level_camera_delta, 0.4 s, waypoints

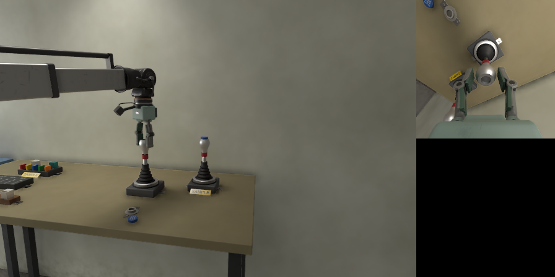R -229 181 911, 0 100 0, -73 0 69, 50. Camera 368, 0 18 98, 100 -1 0

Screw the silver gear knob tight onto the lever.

R500500500500500500483
